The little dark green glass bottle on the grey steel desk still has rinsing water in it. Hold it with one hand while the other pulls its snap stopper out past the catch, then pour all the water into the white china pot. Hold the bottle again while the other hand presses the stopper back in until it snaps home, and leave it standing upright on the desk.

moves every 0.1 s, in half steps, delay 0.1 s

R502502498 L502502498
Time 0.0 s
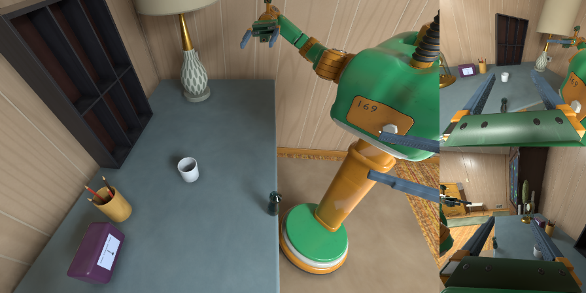C547 R523564416466507406407509535080e580586447 L566577312418510557554480581080e636618286

R498502496
R491500491504498502500
R478500480510496505500e481478506
R461504464516492506500e475466506
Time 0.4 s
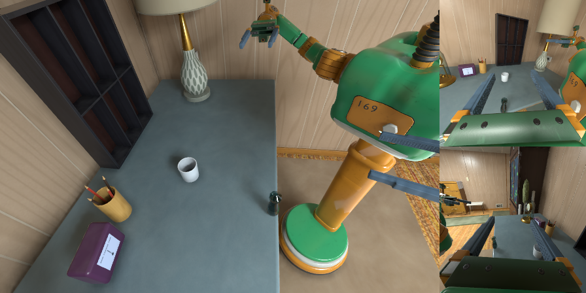C547 R522564415467509406406507534080e579586447 L567577312418510557554480582080e636618286

R447512447519490508500e463456506
R434522431521486508500e454456502
R428540415523482508500e438456498
R427564399525478510500e427458487
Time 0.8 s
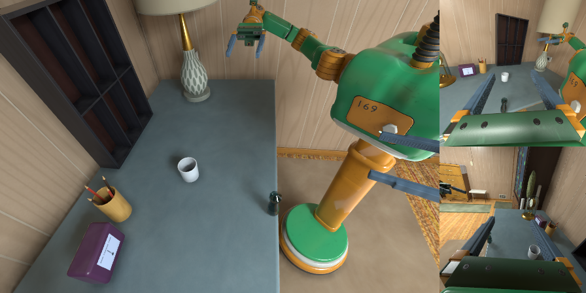C547 R510567403475521405403498525080e571578448 L567577312418510557554480582080e636618286

R433594387525476508500e424466479
R447624380524474506500e419482470
R470650378520474504500e417500462
R497670383518474502500e424518456
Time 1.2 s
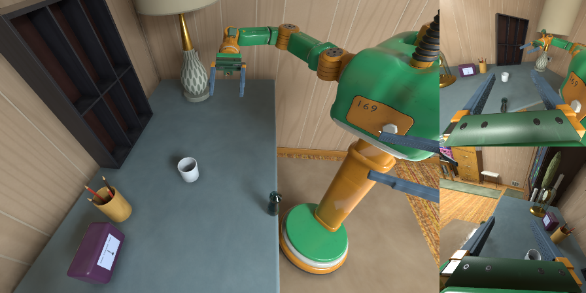C547 R496588379493536407401491504080e554571444 L566578312418510557554479582080e636618286

R526682394516474500500 L502502500
R555684409512476497500
R580678423511480495500
R596662441511482495500e479562468
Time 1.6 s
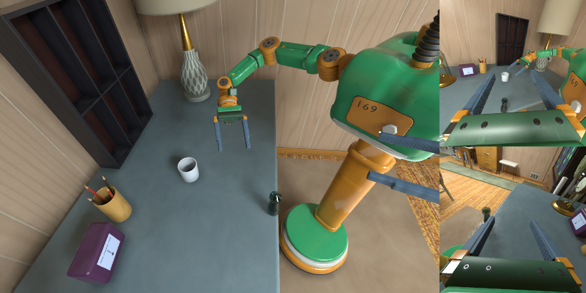C547 R503626357511543410401493485080e539578434 L566578312418510557554479582080e636618286

R601640456509484495500
R597616469507488495500
R584588480505490494500
R565560488504494496500
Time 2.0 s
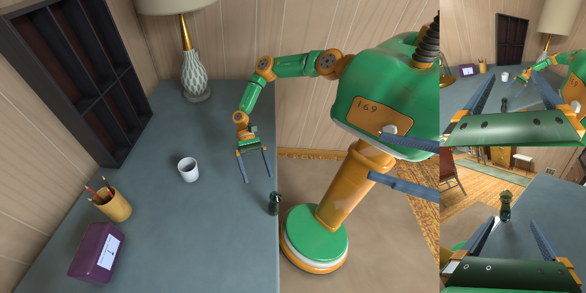C547 R523653348522546414403498475080e535591428 L566578312418510557554479582080e636618286

R539532494504496498500
R516514500
hold
hold
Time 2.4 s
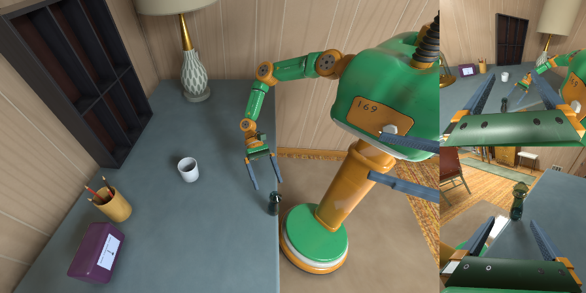C547 R529659346524547415404500472080e536595426 L566578312418510557554479582080e636618286

hold
hold
hold
R504502500
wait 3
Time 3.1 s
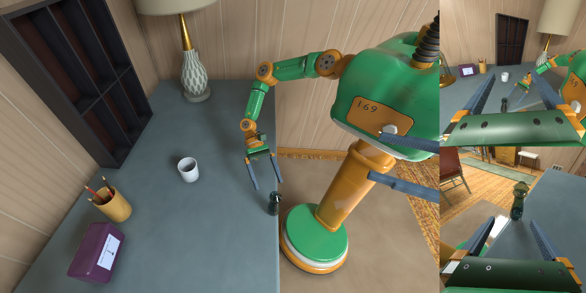C547 R530659347524547415404500472080e536595426 L566578312418510557554479581080e636618286

R502514478
R504530454
R508540435
R511542427
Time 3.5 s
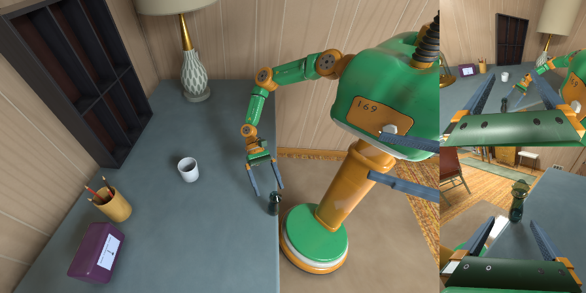C547 R530663340525547415404500472080e535599423 L566578312418510557554479582080e636618286

R513540431
R514534443
R510524459500500502500
R509516473
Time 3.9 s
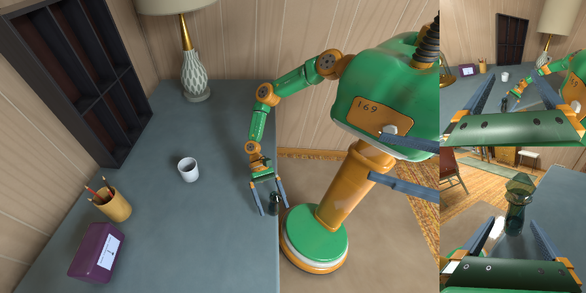C547 R533671326525547415404500472080e535608411 L566578311418510557554479582080e636618286

R505510486
hold
hold
hold
R500500502500500500460
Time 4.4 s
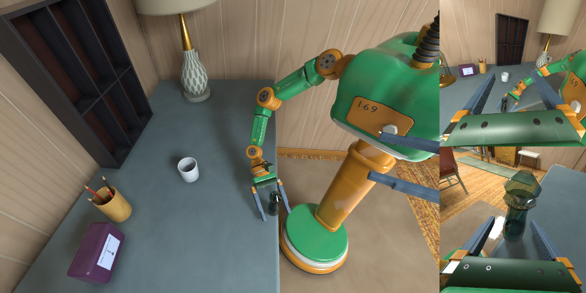C547 R533672324525547415404500472080e536610408 L566578312418510557554479582080e636618286

R500500500500500500460
R502502500500500500460
R502502500500500500460
R502502502500500500490
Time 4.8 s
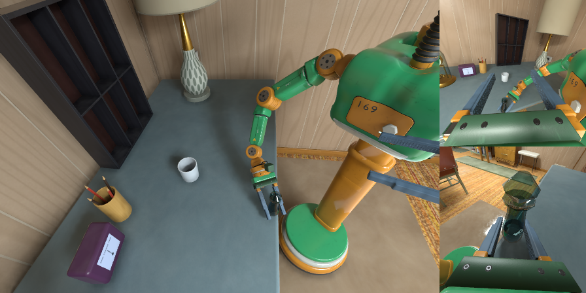C547 R533672324525547415404500472041e535610408 L566578312418510557554479581080e636618286

R502502502500500500490
R502494502500500500490
R500480502
R500462500
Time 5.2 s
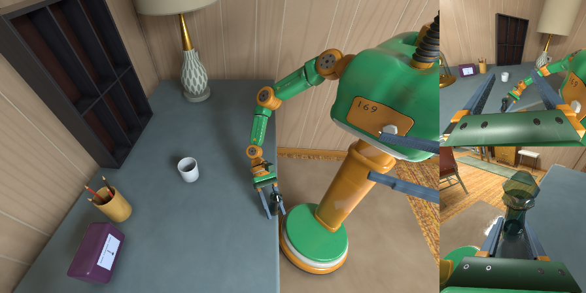C547 R534672324525547415404500472041e535609408 L566578312418510557554479581080e636618286

R502450500498500500500
R502448502
R502456502498500500500
R502470500
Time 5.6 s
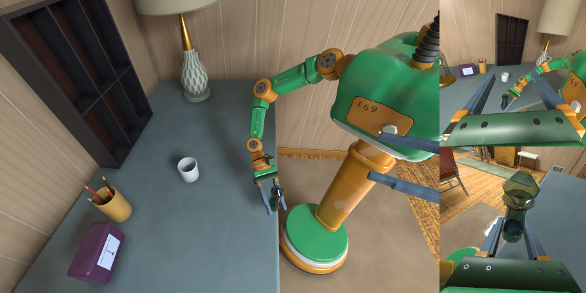C547 R533662324524547415404500472041e532603413 L566578312418510557554479581080e636618286

hold
hold
hold
R496496496500502500500 L488514501494500495482
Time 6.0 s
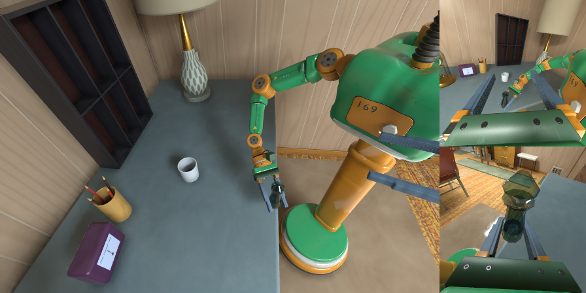C547 R533658324525547415404500472041e532601414 L566578312418510557554479581080e636618286

R493492491500504500500 L472528499491498489500
R486494483500504500500 L454544498485498485500
R482498476500506500500 L442554496480496480500
R477502472500508500500 L432562493478496478500
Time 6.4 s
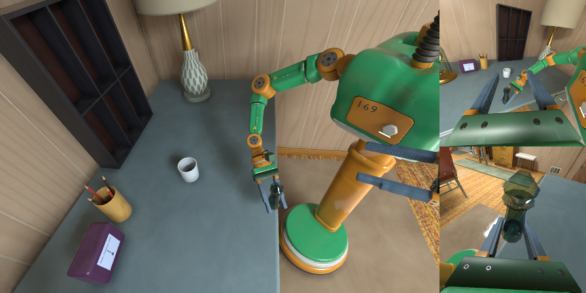C547 R532657322523547415403500474041e531600412 L560582311419519556553481583062e634616283

R477504470500508500500 L428568493476494476500
R475504469500508502500 L428570493474494473500
R475506469500508502500 L429570491474494473500
R475506469500508500500 L431570491474494473500
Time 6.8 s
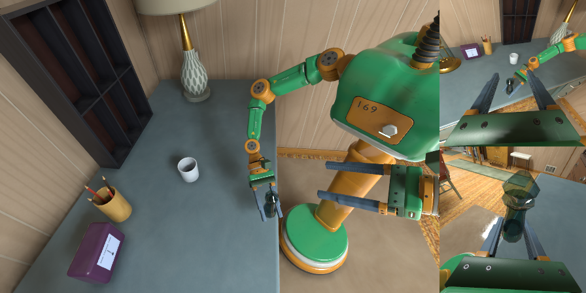C547 R526658315518547414402500479041e530602407 L545596310423541549548486587062e623610277

R477506470500508500500 L431572491474494473500
R477508472500508502500 L433572489474494475500
R477508472500510502500 L435570490474494475500
R478506474500508500500 L445564491476496478500
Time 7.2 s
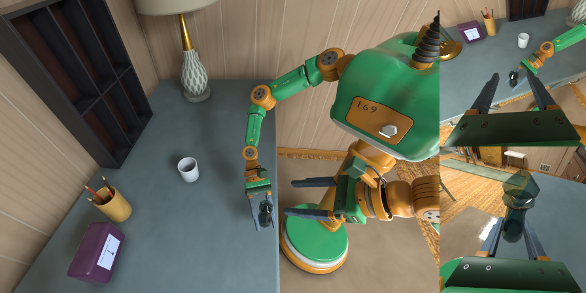C547 R521659308514547413401500485041e529604400 L529610309433563538543492590062e608606278

R482506478500506500500 L457556492480496482500
R488504483 L473546493485496487500
R493502489500504502500 L486536497489498491500
R499502494 L494520499
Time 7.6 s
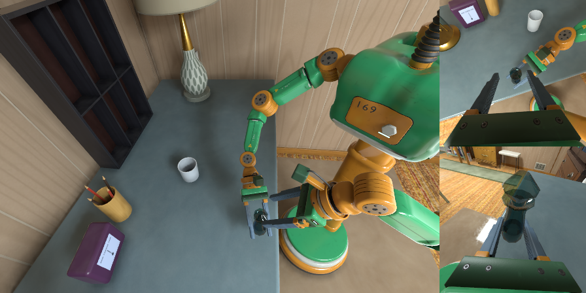C547 R517661303510547412401500489041e530605394 L519622308442577527541498591062e598602282

L500506500
hold
hold
hold
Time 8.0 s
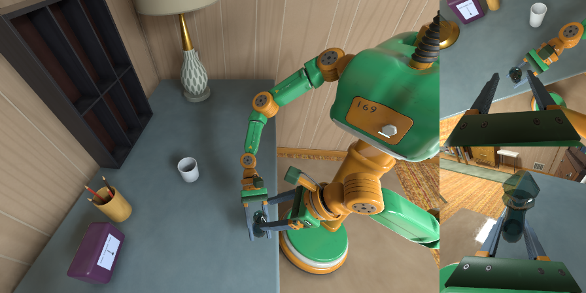C547 R516661302509547412400500490041e530606394 L518625307444579525541500591062e597602283

hold
L504502502
hold
hold
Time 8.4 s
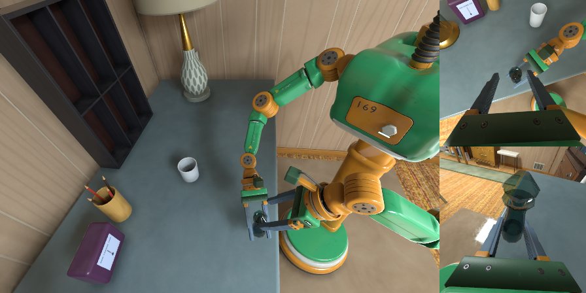C547 R516661302509547412400500490041e530606394 L518625307444579525541500591062e597602283

hold
L497514506
L493526511
L490534515
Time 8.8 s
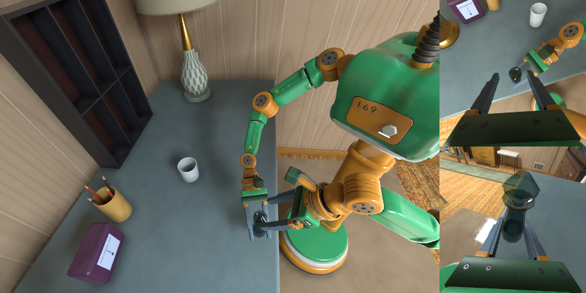C547 R516661302509547412400500490041e530606394 L517626308444579525541500591062e597602284

L490536515498500500500
L493534511
L495530508
L498522504
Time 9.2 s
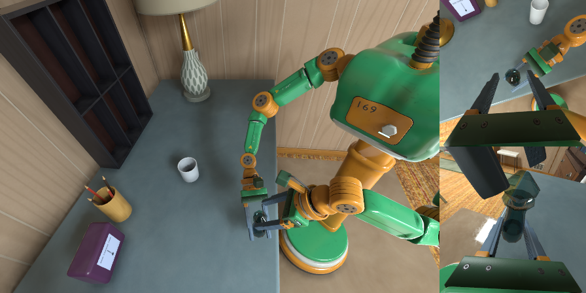C547 R516661302509547412400500490041e530606394 L515633311444579525540500591062e596605286

L502514502
L504508502
hold
hold
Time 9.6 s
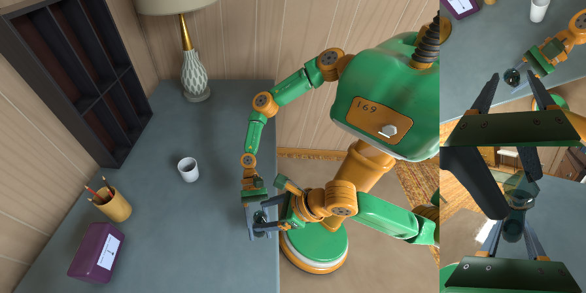C547 R516661302509547412400500490041e530606394 L514636311444579525540500592062e596606287

hold
L502500500500500500460
L502500500500500500460
L502500500500500500460
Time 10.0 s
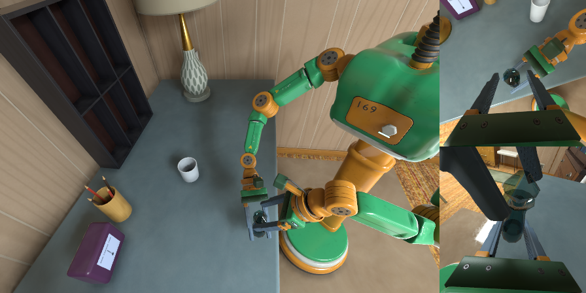C547 R516661302509547412400500490041e530606394 L514636311444579525540500592059e596606287

L502502502500500500461
hold
L504500500
L504498500
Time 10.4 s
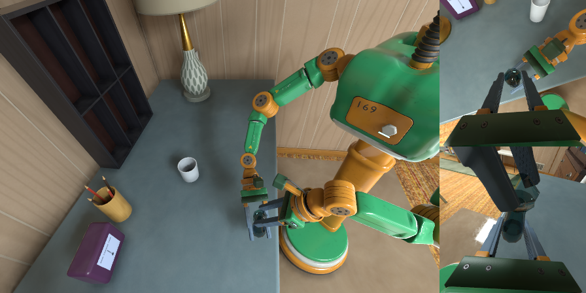C547 R516661302509547412400500490041e530606394 L514637311444579525540500592038e596606287

L502494500
L502486500
L502476500
L502466500
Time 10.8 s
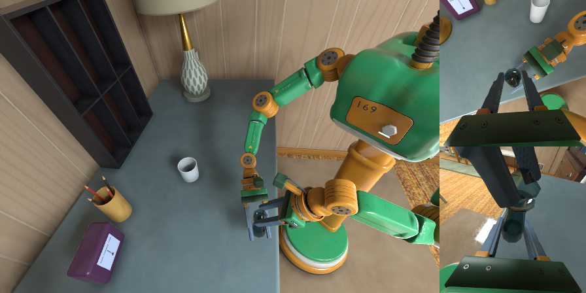C547 R516661302509547412400500490041e530606394 L514635311444579525540500592038e596605287

L502458500e488486501
L502462500
L502480502
hold
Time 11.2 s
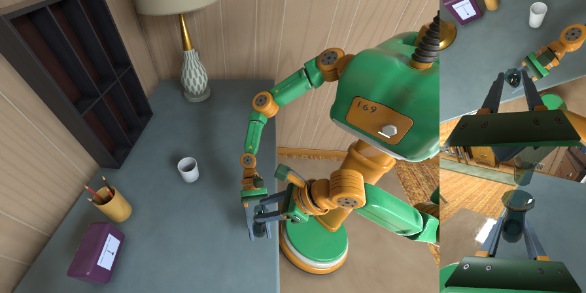C547 R516661302509547412400500490041e530606394 L514627311444579525540500591038e593603287

hold
hold
R491496511498506496500
R478494522495514491500
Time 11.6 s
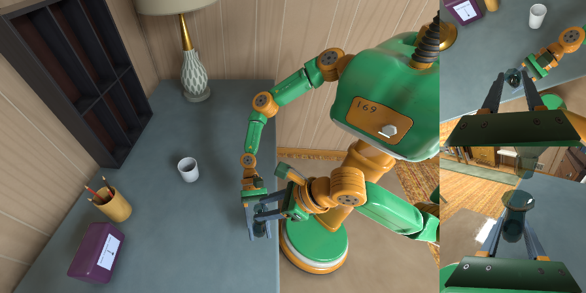C547 R516661302509547412400500490041e530606394 L514626311444579525541500591038e593602287

R467492531493520487500
R460490536491522485500
R456490542492526483500
R451490546492530481500
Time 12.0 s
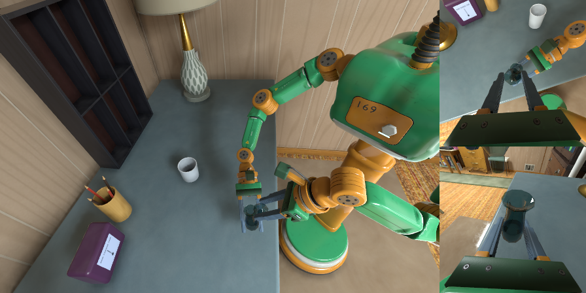C547 R509659308501543410400508503041e531607399 L514626311444579525541500591038e593602287

R449488545492530481500
R449488545490530481500e505496527
R447490547490530481500e506496525
R447490547490530483500e506498525
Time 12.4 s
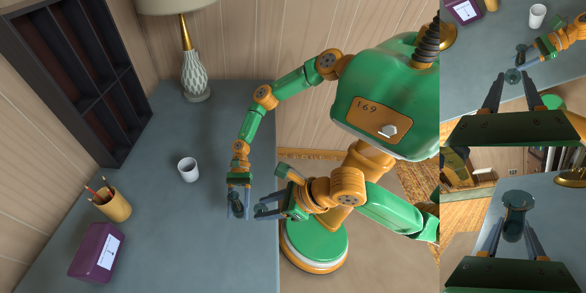C547 R498656318487538408406523523041e533607407 L514626311444579525541500591038e593602287

R449490547492530483500
R449490547492530481500
R449490547490530481500
R449490547490532481500
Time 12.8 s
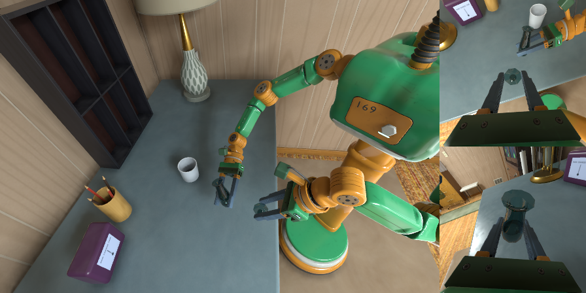C547 R486654328472534410417538540041e534606412 L514626311444579525541500591038e593602287

R449490549492532481500
R449490549492530481500
R449492549492530483500
R449492547492530483500
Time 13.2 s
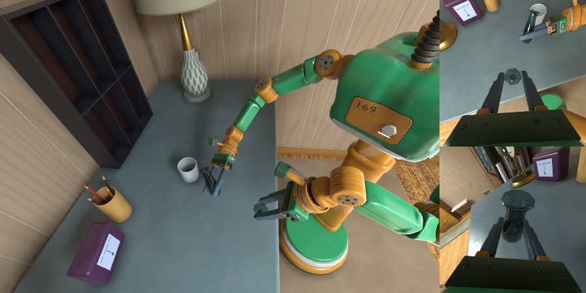C547 R475652338458533416434552554041e535605415 L514626311444579525541500591038e593602287

R453494546492528483500
R458494542491526485500
R467498533493522489500
R478500524497516492500
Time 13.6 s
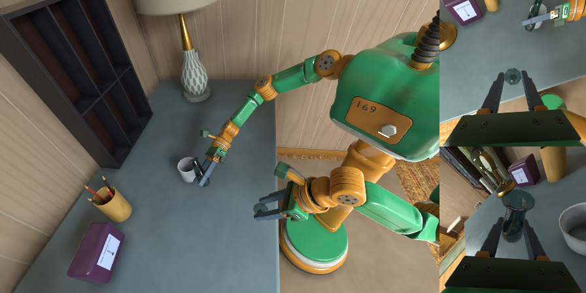C547 R464650348446534423453563562041e534603417 L514626311444579525541500591038e593602287

R489500511498508496500
R498500504
hold
R506500499500500500500
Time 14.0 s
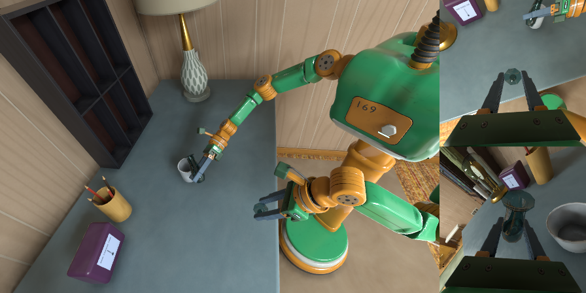C547 R461650351441535427460566563041e534603416 L514626311444579525541500591038e593602287

hold
R504500500
R502500500498502498500
R494504497489508491500
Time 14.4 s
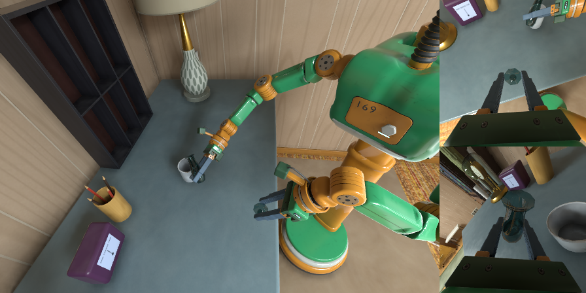C547 R461650351441535427460566563041e534603416 L514626311444579525541500591038e593602287

R486506497480516482500
R480508496474522477500
R480510496472524477500
R484510496472522479500
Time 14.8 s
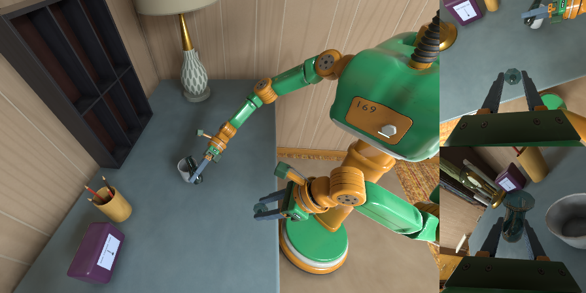C547 R458652351438533429475578557041e534605413 L514626311444579525540500591038e593602287

R486506499470522479500
R488502499470522479500
R490500497472520479500
R494496497474514481500
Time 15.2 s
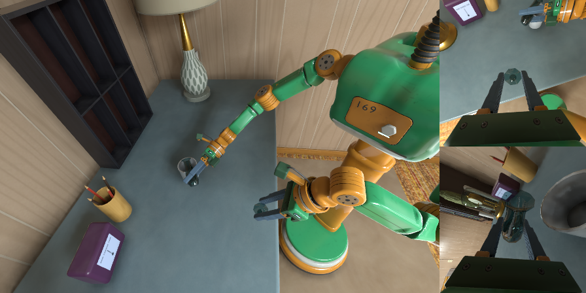C547 R454653351432527432497591540041e534609407 L514626311444579525541500591038e593602287

R498490500477510486500
R500490502481506488500
R500492502483504488500
R500494500485504490500
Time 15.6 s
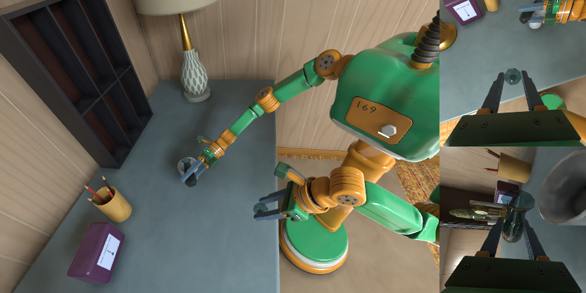C547 R453652350429524434511597524041e535609406 L514626311444579525541500591038e593602287

R500494500487504493500
R500494500489504493500
R500494502491504493500
R502494502491502493500
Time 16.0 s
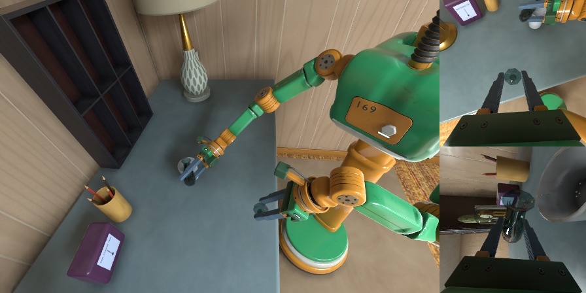C547 R452651351429522433518598513041e534609406 L514626311444579525541500591038e593602287

R502494502491502493500
R500494502491502493500
R500494502490504495500
R502494502490504495500
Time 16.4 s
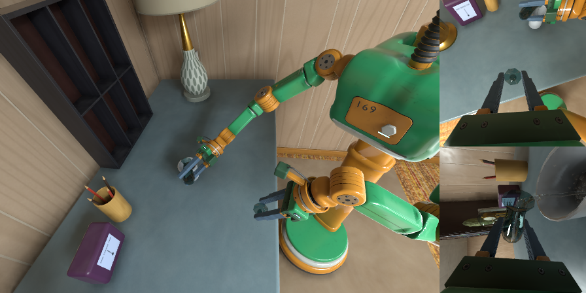C547 R451650351429521433523597506041e534609406 L514626311444579525541500591038e593602287

R502494500489502493500
R500492502489502493500
R500492502491502493500
R502492502489502493500
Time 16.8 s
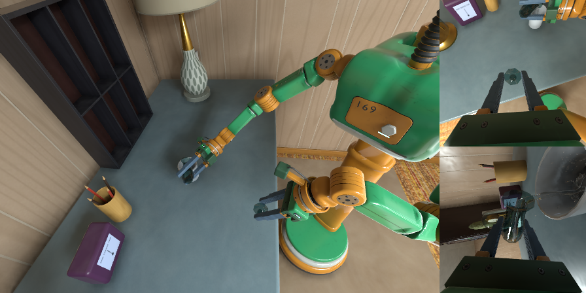C547 R451648352429519433528596497041e534608406 L514626311444579525541500591038e593602287

R500492504487504493500
R499492506487504491500
R500490504485504490500
R497488506479504488500
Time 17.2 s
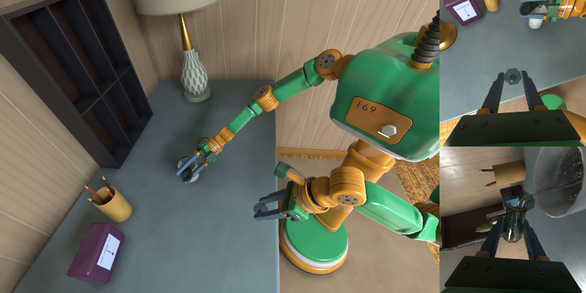C547 R450647353428518433534593488041e533608406 L514626311444579525541500591038e593602287

R495486508475504484500
R495486512474506479500
R493486513472506477500
R493488511474506477500
